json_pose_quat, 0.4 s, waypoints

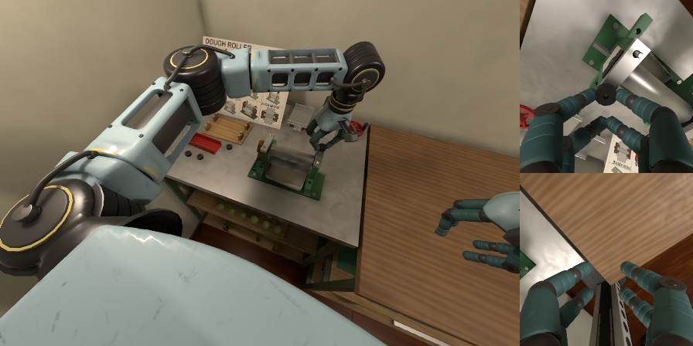R 371 -266 214, 0 0 -100, -51 -86 0, 32, tips 19 -24 131, 19 24 131, -19 24 131, -19 -25 131. L 529 50 174, 9 8 -99, -68 74 0, 19, tips 19 17 131, 19 -18 131, -19 -5 127, -19 6 127. Base. Head 29 56. Camera 117 33 556, 49 27 -83, 48 -88 0
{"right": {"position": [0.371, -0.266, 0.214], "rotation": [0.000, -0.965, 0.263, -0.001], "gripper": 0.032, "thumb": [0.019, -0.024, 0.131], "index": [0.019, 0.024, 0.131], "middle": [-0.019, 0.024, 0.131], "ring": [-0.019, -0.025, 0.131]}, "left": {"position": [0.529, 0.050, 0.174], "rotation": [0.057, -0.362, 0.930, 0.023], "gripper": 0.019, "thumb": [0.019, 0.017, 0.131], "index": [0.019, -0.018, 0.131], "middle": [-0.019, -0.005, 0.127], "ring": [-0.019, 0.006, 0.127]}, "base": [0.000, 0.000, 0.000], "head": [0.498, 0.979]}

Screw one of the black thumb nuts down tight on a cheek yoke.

{"right": {"thumb": [0.019, -0.025, 0.131], "middle": [-0.019, 0.025, 0.131]}, "left": {"rotation": [0.056, -0.359, 0.931, 0.024], "gripper": 0.006, "thumb": [0.019, 0.018, 0.131], "index": [0.019, -0.019, 0.131], "middle": [-0.019, -0.006, 0.127], "ring": [-0.019, 0.007, 0.127]}, "head": [0.497, 0.979]}
